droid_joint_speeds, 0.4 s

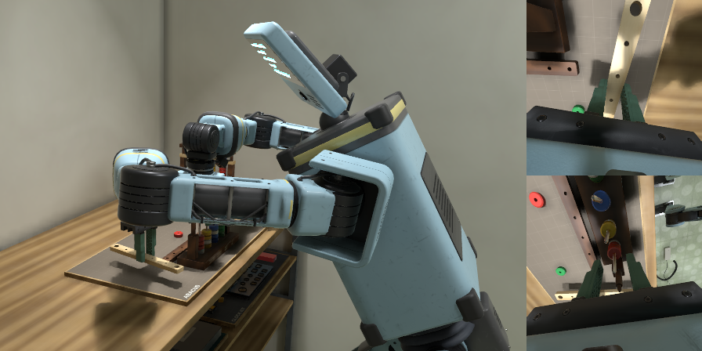R joints 126 4 -85 93 95 -95 -1, 441 61 126, 0 0 -100, -100 1 0, 38. L joints 129 38 -101 101 94 -82 51, 523 181 62, 1 0 -100, 19 98 0, 23. Torso joints 347. Base. Camera -96 1141 573, 32 -91 -26, -94 -34 5

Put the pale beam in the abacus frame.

[0.15, 0.28, 0.13, 0.08, 0.17, -0.16, -0.16, 0.66, 0.18, -0.09, 0.10, 0.05, 0.19, -0.15, -0.60, 1.00, 0.003, 0.000, 0.000, 0.000]
